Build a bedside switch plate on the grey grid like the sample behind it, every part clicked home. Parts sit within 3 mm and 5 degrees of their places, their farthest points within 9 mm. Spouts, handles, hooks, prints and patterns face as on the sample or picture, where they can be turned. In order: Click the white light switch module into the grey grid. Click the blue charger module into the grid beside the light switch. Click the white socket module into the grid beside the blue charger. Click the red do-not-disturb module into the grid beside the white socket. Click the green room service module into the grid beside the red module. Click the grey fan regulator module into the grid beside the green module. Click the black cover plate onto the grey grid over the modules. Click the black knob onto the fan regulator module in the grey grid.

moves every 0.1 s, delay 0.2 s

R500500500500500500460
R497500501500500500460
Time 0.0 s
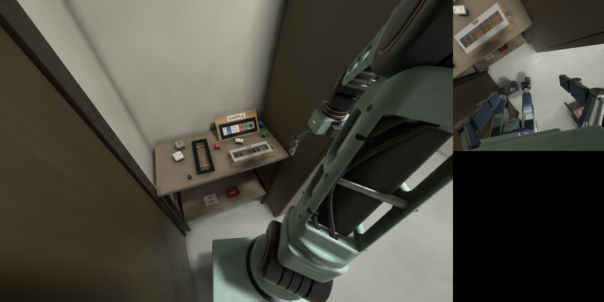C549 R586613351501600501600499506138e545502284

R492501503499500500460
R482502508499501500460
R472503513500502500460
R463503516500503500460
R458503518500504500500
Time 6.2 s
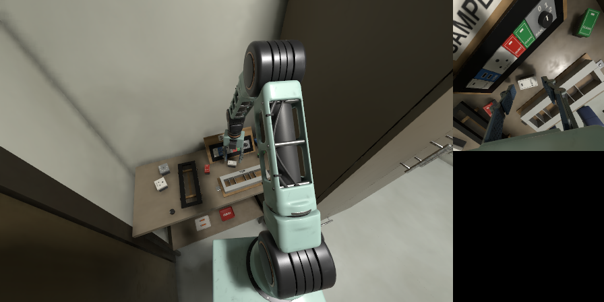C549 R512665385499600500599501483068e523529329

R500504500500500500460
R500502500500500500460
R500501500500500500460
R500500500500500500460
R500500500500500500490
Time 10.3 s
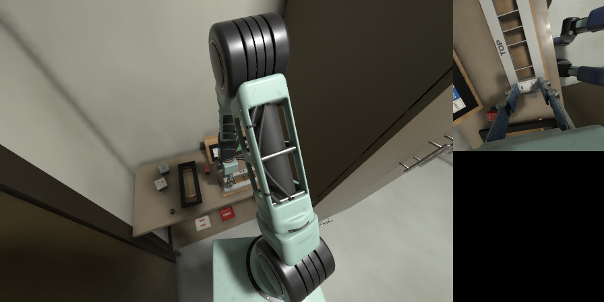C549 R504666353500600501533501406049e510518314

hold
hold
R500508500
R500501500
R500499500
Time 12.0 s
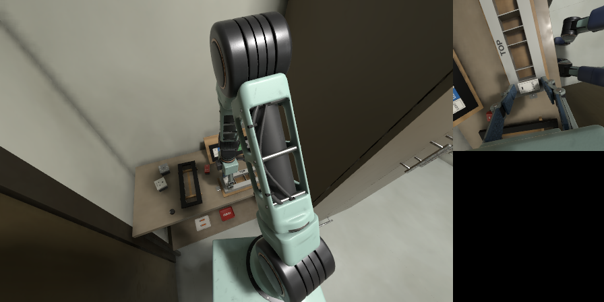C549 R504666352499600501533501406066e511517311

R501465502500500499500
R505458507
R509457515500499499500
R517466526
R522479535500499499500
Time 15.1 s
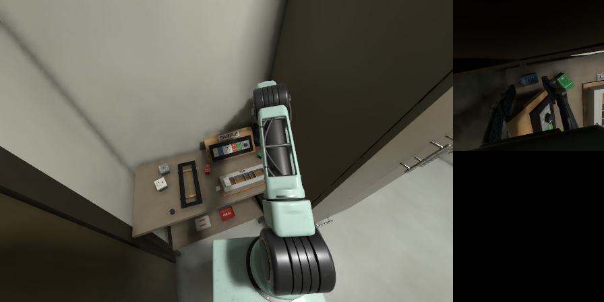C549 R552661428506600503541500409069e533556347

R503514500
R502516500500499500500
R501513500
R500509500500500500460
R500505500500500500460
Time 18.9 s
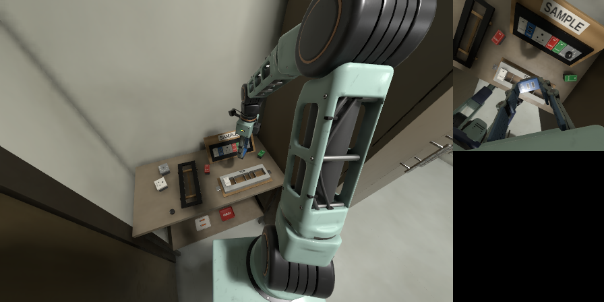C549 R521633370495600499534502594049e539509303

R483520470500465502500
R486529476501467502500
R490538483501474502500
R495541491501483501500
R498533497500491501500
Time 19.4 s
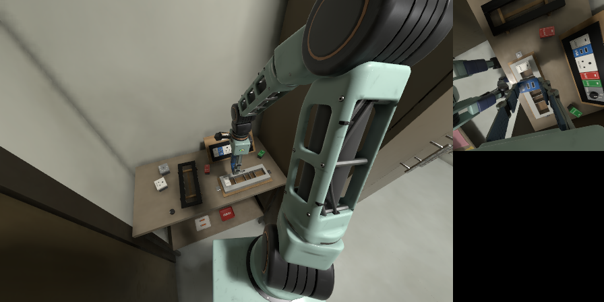C549 R512643356494600498477501597049e539508302

R500520499
R500508500
hold
hold
hold
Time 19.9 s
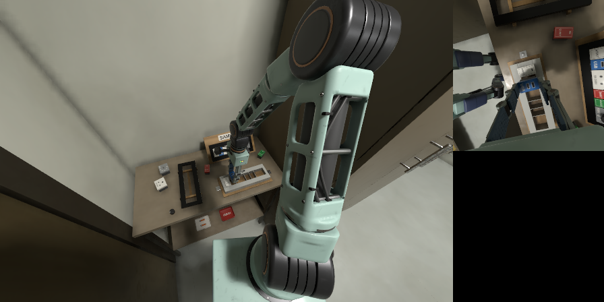C549 R512656354493600497466500594049e540514312

R500502500501501499500
R499505500502501499500
R499507500
R499508500
R500510500
R500512500
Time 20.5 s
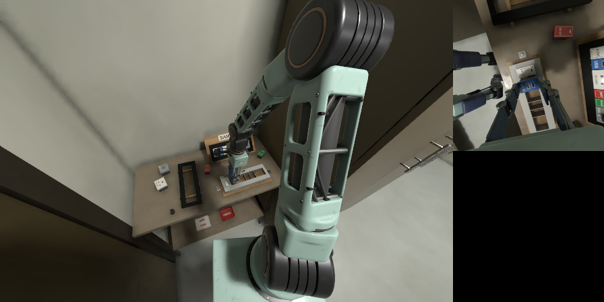C549 R511658354494600499467499594049e538515314

R500513501
R500512501
R500512500
R501512500
R501513500
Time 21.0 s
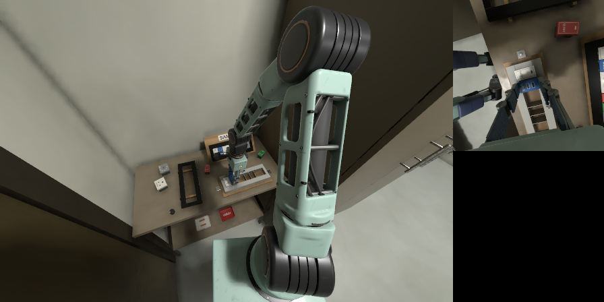C549 R511665354494600499467499594049e537519319

R501515501
R501516501
hold
hold
R501507501
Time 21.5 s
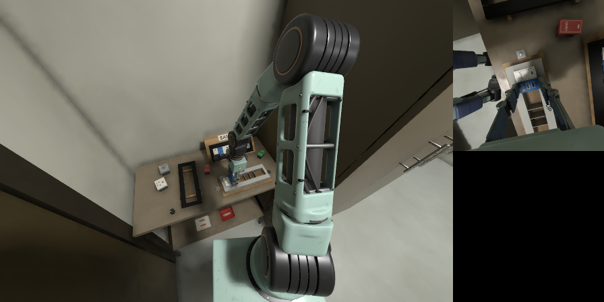C549 R511667355494600499467499594049e537520321

R501500500
R501498500
hold
hold
R501498501500500499517
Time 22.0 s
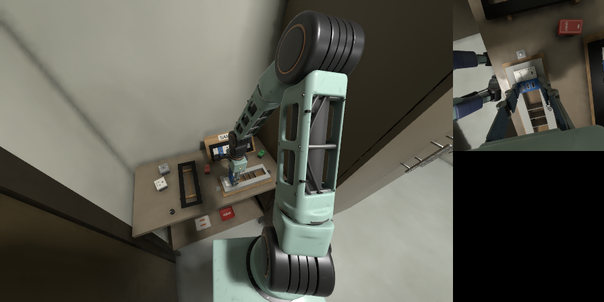C549 R511666354494600499467499594048e537519319

R501499501
hold
hold
hold
hold
hold
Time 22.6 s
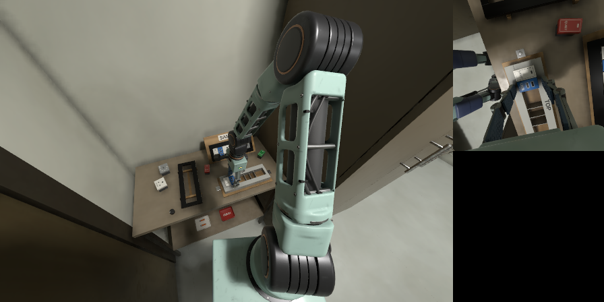C549 R511666355495600499467499594066e536519319

hold
hold
R500500499
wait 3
R498494500500500500503
R494487500500501500500
R481483499500503500500
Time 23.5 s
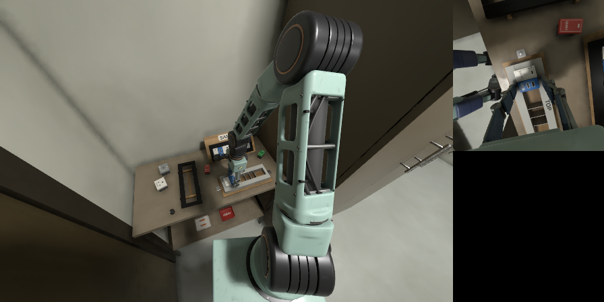C549 R511666354495600499467499594066e536518318

R466483499500507500500
R455489499499514499500
R448495499499521498500
R446499499499525498500
R447500499500526499500
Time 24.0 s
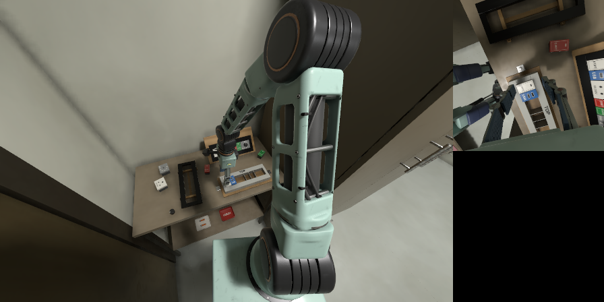C549 R495658354495600499483500599069e524516314

R446500499500526499500
R448500499500526498500
R447500500500526499500
R447500499500526499500
R448500499500526499500
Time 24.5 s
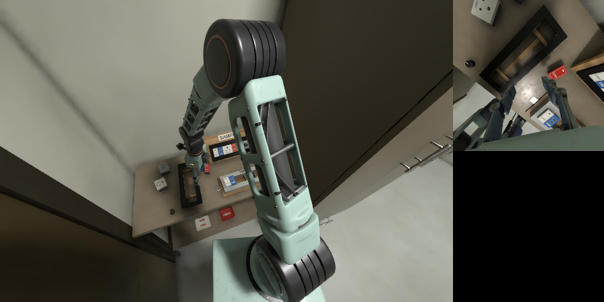C549 R465658353499600500532501595069e503521312

R447500499501526499500
R447501499501525500500
R447501499501524500500
R451502500501519500500
R456505499500512501500
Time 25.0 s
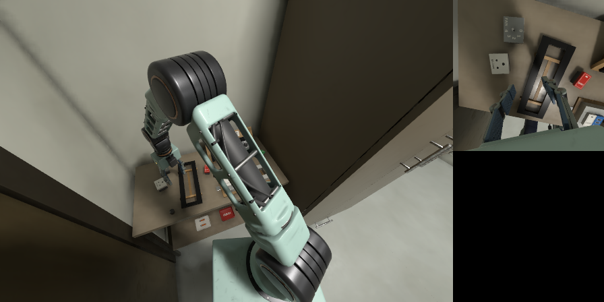C549 R435658353500600500573500568069e483532309

R470507499500506501500
R484507500
R493504501
hold
hold
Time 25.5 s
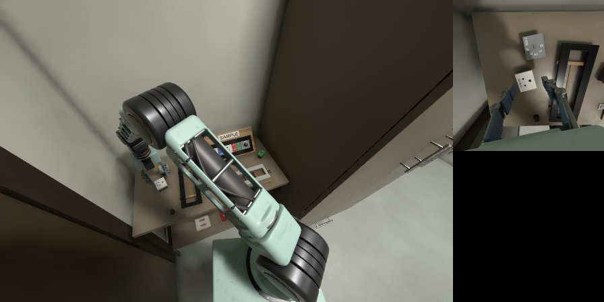C549 R418661352501600500583499556069e474540308

hold
R500504498
R500509497
R500514496
R500516497
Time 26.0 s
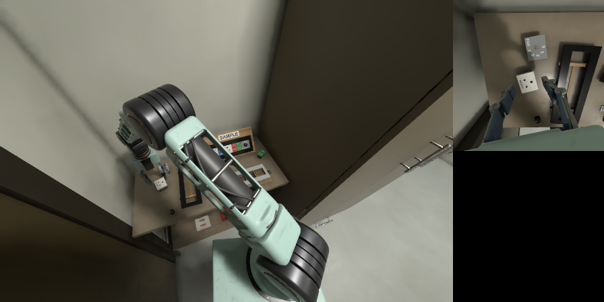C549 R418662352500600500583500556069e474541308

R500513498
R500509500500500501460
R500504500500500501460
R500502500500500500460
R499501500500500500460
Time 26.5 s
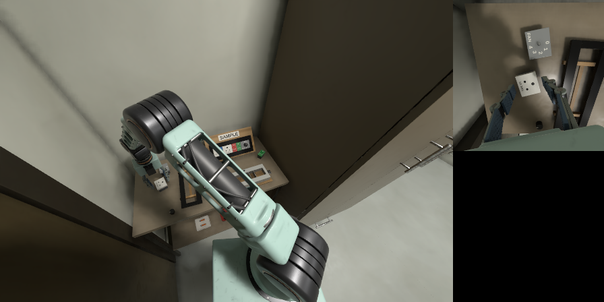C549 R418669351499600500583500556061e473544309

R500501500500500500490
R500501500500500500490
R500501500500500500490
hold
hold
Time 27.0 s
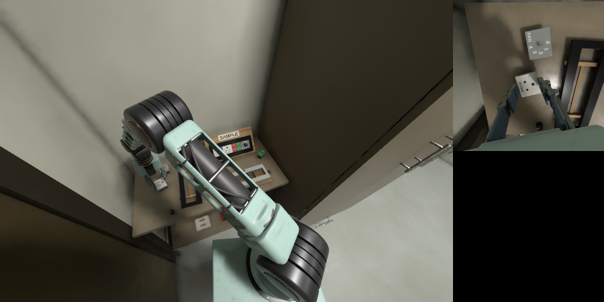C549 R418669351499600500583501556049e473544310

R500494500
R502486500
R508473501500499500500
R517465501500498500500
R530468502500493500500
R541478502500487499500
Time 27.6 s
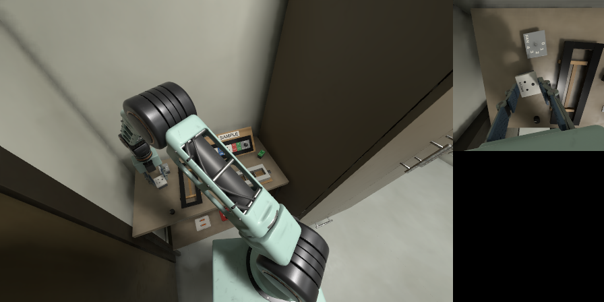C549 R422658351499600501582501557049e478536307

R545489503499484499500
R544496503499482499500
R543500503499482500500
R543500503500482500500
R543500503500482499500
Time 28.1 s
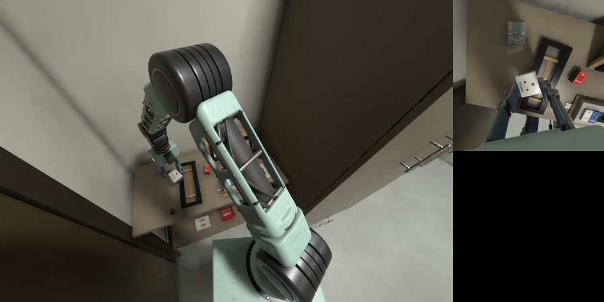C549 R445652353499600500561500579049e494523308

R543500503500482499500
R543500502500482500500
R544500503500482500500
R543500503499482499500
R543500503499481499500
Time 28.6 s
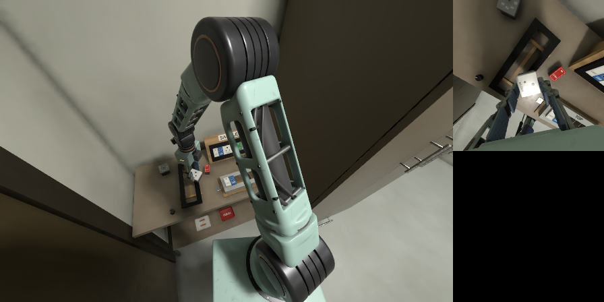C549 R467652354499600501534500594049e505518309

R543500503500482500500
R544500503500482500500
R543500503500482499500
R542500503500482499500
R544500502500482500500
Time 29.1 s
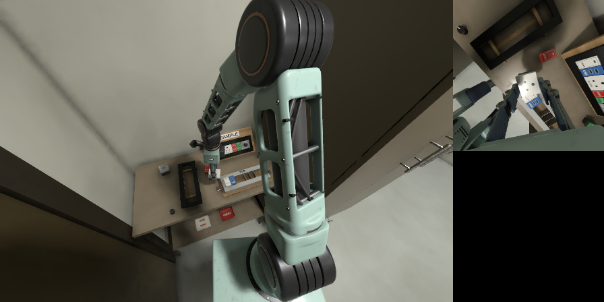C549 R493652356500600500496500600049e523513310

R546501503500483500500
R545503503500486500500
R541506503499491500500e518501502
R529509502500496499500
R515509501500499499500
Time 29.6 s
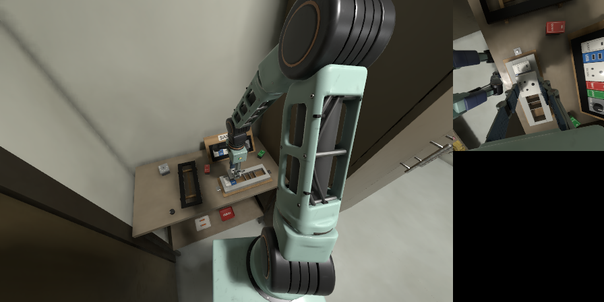C549 R517654358499600500469500595049e536512310

R506506500
hold
R499500500
hold
hold
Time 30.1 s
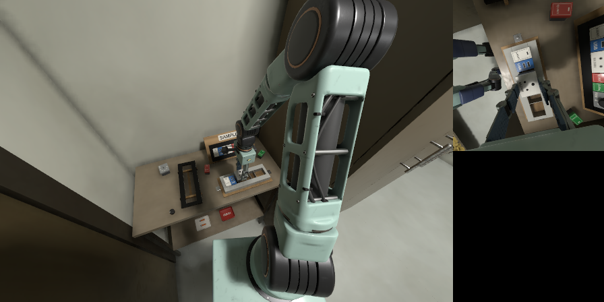C549 R522657358500600500468500595049e537513312

hold
R500502500501499500500
R500504501
R500506501
R500508501
R500510500
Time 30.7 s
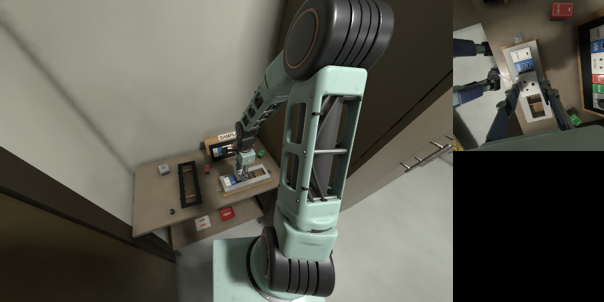C549 R521658358500600501467499594049e537514313

R500511500
R500512500
R500512500
R500511500
R500511500
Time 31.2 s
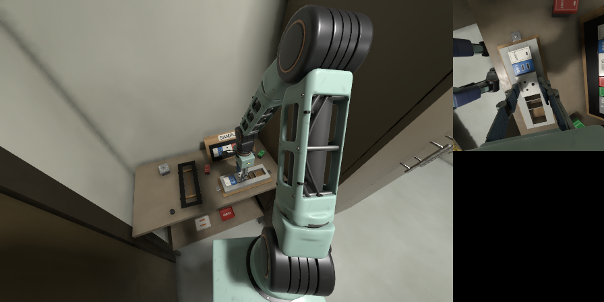C549 R521664358500600501467499594049e536518318

R500512500
R500516500
R500517500
hold
hold
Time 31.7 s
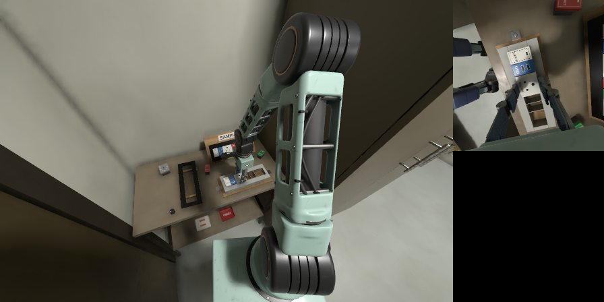C549 R521666359500600501467499594049e535519320

R500507501
R500500501
R500498500
hold
hold
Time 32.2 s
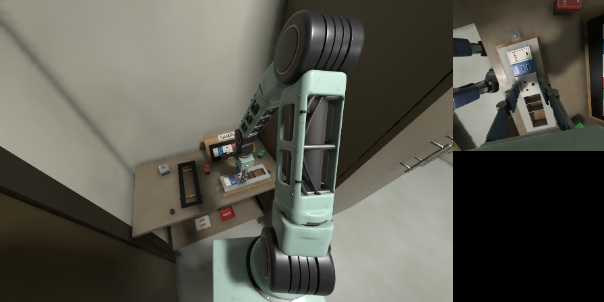C549 R521666358500600501467499594049e536518318

R500499501500500500517
hold
hold
hold
hold
hold
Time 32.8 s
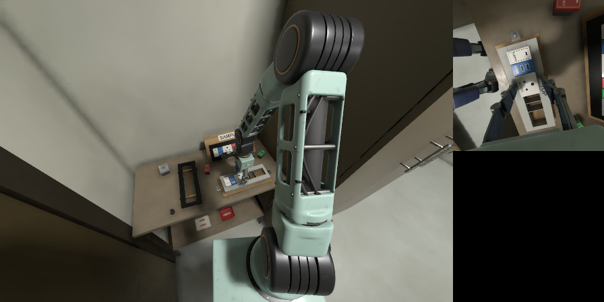C549 R521666358500600501467499594066e536518318

hold
R499496500
R496490501499500501503
R487485504499501501500
R477483509500502500500
R465487513500505500500
R458493515500508500500
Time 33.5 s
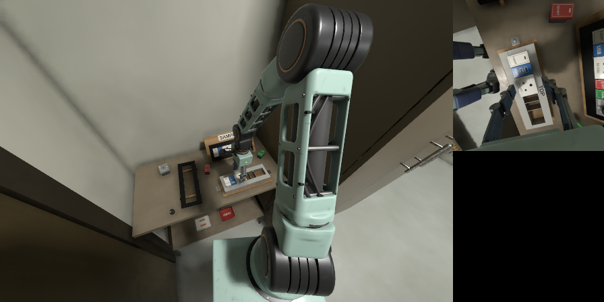C549 R516660360499600500468499595069e535516315

R456498516500509500500
R455500516500509500500
R456500516500509500500
R456501516500509500500
R460503515500507500500
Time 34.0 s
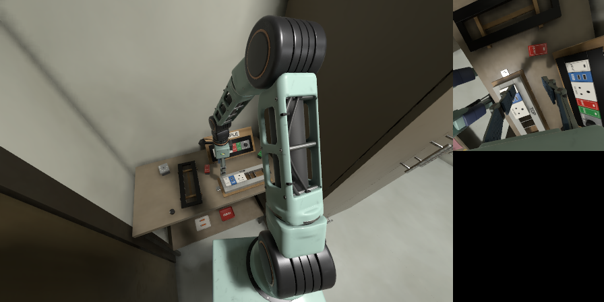C549 R492658369500600500484500599069e522521320

R466504513501505501500
R478506508
R488506504
R495504502
R499501501500500500500
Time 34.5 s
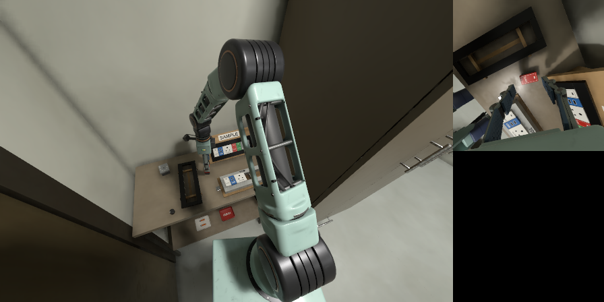C549 R476660374499600500492500600069e513527324

hold
hold
R500503500
R500506500
R500511500
R500515500
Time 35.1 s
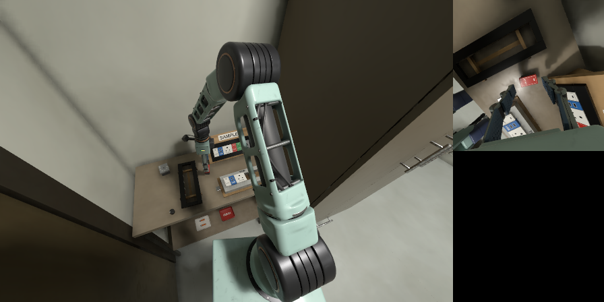C549 R476661375500600500492500600069e512528325

R500514500
R500511501
R500508500
R500505500500501500460
R500503500500501500460
